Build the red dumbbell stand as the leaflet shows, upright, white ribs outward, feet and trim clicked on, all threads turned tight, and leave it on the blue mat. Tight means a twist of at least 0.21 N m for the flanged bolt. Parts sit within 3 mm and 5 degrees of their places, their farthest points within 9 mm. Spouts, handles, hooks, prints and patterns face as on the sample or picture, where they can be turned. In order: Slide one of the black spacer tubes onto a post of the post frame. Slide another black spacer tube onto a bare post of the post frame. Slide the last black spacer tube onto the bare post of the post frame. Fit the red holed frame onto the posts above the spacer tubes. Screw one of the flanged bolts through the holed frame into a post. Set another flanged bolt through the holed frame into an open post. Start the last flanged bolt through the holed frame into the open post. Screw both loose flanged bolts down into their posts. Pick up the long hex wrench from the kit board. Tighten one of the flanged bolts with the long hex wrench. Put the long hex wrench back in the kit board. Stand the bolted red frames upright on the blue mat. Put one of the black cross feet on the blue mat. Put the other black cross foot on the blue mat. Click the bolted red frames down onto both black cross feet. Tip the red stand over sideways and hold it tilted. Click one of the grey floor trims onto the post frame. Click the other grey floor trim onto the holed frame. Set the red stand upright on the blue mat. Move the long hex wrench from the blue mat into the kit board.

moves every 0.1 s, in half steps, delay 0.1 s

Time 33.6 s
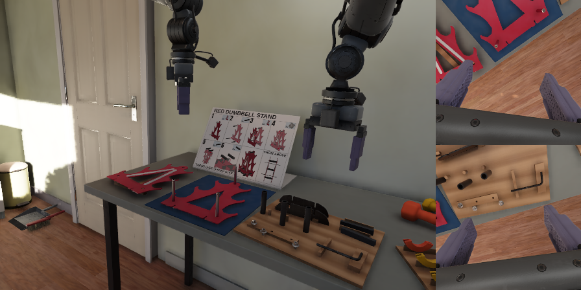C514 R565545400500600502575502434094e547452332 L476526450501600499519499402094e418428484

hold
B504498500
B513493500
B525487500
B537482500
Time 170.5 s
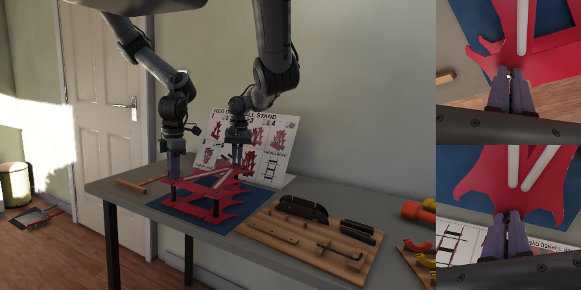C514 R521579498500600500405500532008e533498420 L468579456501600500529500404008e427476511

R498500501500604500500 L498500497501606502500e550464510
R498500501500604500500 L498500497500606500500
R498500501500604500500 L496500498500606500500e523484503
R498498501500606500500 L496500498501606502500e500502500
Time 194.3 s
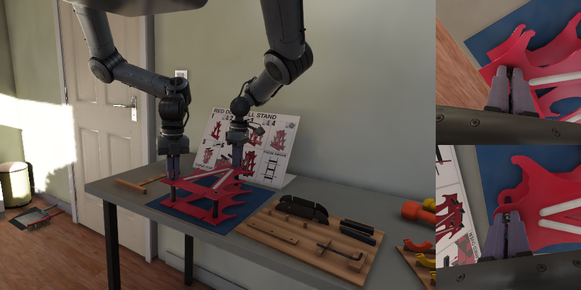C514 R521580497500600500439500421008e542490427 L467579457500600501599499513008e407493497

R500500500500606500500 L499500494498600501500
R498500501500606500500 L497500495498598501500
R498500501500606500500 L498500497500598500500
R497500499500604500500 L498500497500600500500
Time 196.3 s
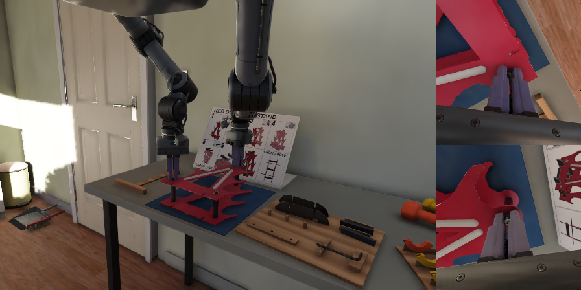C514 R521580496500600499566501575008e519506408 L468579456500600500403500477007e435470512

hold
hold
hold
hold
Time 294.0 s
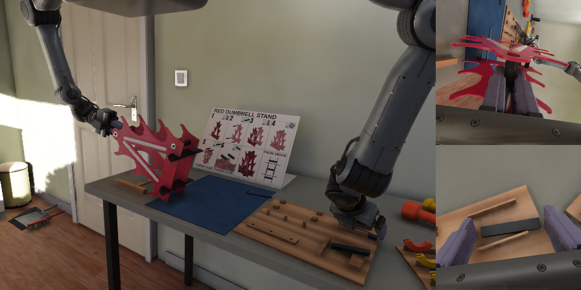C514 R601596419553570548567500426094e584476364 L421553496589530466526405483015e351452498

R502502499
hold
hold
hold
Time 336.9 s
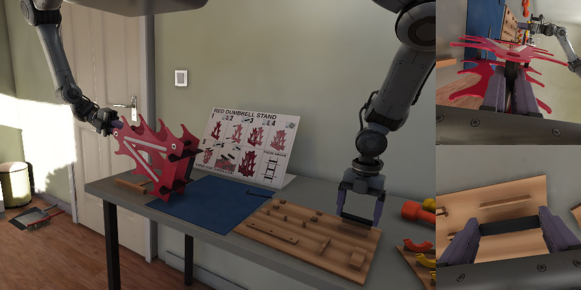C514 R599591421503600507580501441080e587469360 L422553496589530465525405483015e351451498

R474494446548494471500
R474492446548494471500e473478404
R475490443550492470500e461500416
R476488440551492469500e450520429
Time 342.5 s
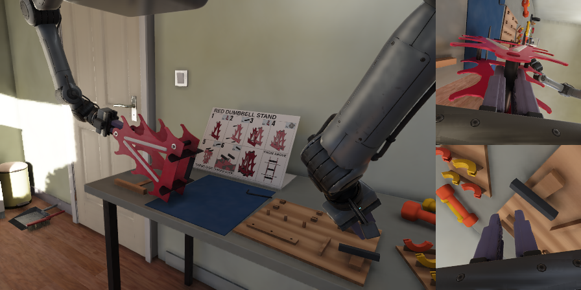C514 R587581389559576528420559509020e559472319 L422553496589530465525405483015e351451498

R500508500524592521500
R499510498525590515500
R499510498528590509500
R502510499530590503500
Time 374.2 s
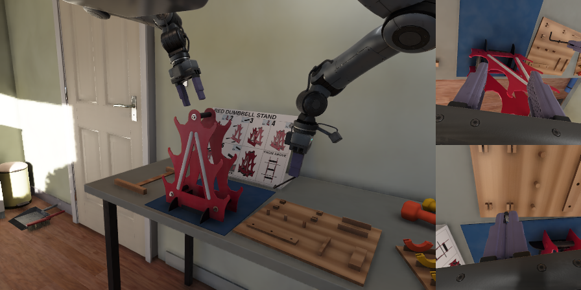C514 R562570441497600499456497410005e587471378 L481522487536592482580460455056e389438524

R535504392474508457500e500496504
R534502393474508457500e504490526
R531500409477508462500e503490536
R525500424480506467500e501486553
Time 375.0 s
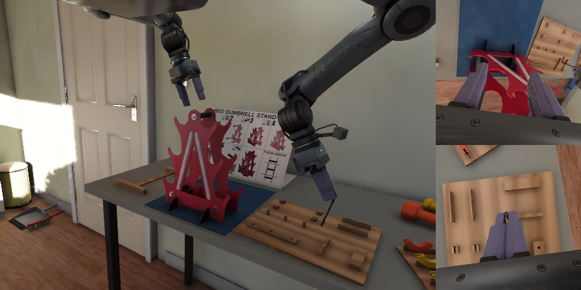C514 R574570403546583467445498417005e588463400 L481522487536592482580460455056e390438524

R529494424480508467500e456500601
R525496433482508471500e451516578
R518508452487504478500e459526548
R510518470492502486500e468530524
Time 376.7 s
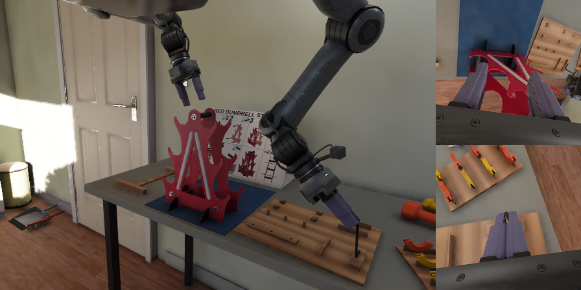C514 R577576389559568456440500420005e576469417 L481522487536592482580460455056e390438524

R470516520512500516500
R472518519512500516500
R473520521512500516500e518496473
R473524521512500516500e523504456
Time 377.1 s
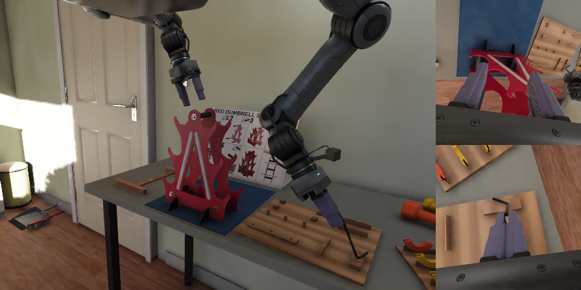C514 R570580393550578462440500420004e579468414 L481522487536592482580460455056e390438524

R475526517512500516500e522506452
R479528515512500516500e520504453
R480530514513500518500e519504451
R481532511513500518500e517506447
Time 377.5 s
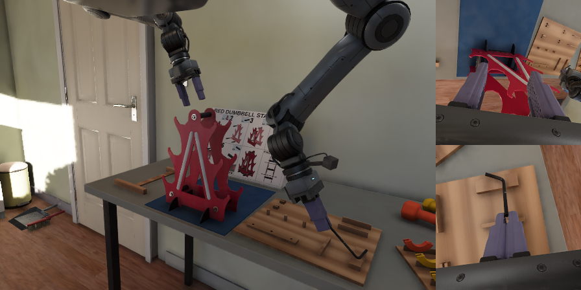C514 R565586397540586470440500420004e583469404 L481522487536592482580460455056e390438524

R485534509512500516500e515506447
R488536507512500516500e512506446
R492536507512500516500e512504446
R496530505511500514500e510502454 L500500500
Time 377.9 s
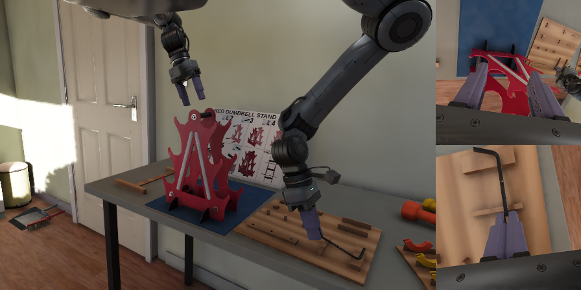C514 R563594399529593477440499420004e586471392 L481522487536592482580460455056e390438524

R497522502509500511500e505502466
R498512501506500506500e504500479
hold
R500500500
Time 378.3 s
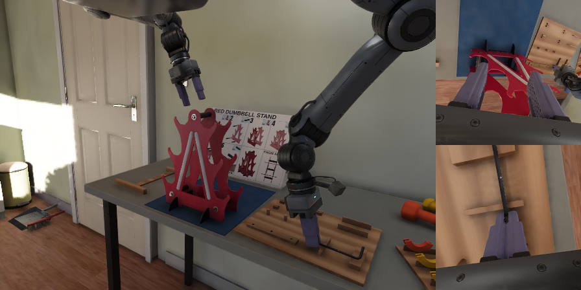C514 R563597399525595481440500420004e587471388 L481522487536592482580460455056e389438524

hold
hold
hold
R500500500500500500516
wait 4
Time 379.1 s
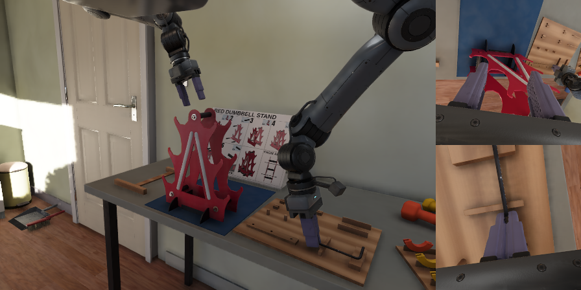C514 R563597399525595481440500420011e587471388 L481522487536592482580460455056e389438524

hold
hold
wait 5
R498498501
R495488503
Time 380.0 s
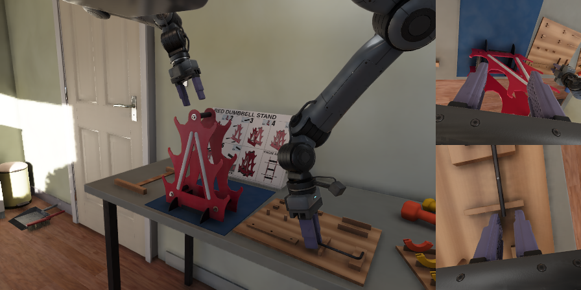C514 R563597399525595481440500420020e587471388 L481522487536592482580460455056e389438524

R492474507
R487458510499498498500
R487440510497496495500
R493422504492490491500
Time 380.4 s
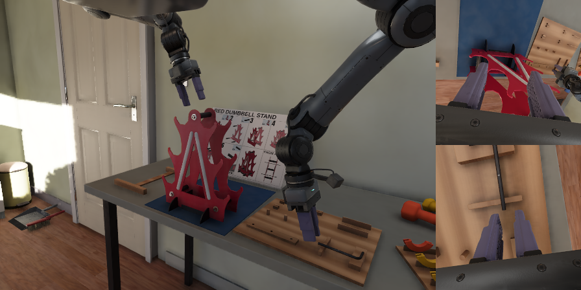C514 R560590401526595481441500419020e588468388 L481522487536592482580460455056e389438524

R502410499489486486500e504482530
R504414500490486483500e500484542
R505428501491488485500e496484551
R504452500494492490500e494486548
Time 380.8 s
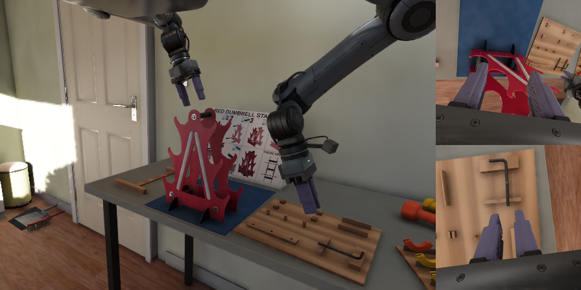C514 R560571401537590478449500414020e589464395 L481522487536592482580460455056e389438524

R504472500496494493500e496490535
R502488499
hold
hold
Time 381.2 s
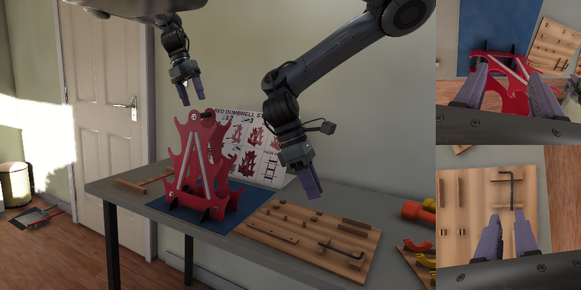C514 R561566401541588478452500412020e588462399 L481522487536592482580460455056e389438524

hold
hold
hold
hold
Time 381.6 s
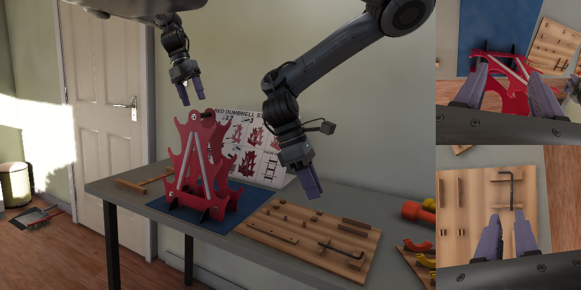C514 R561566401541588478452500412020e588462399 L481522487536592482580460455056e389438524

hold
hold
hold
hold
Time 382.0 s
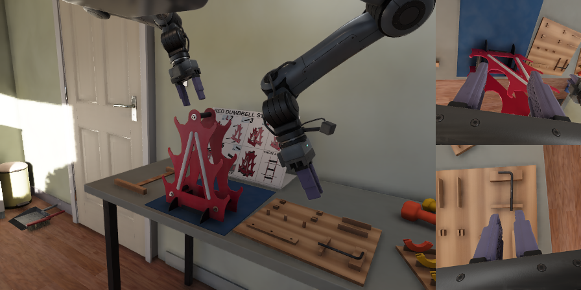C514 R561566401541588478452500412020e588462399 L481522487536592482580460455056e389438524

done
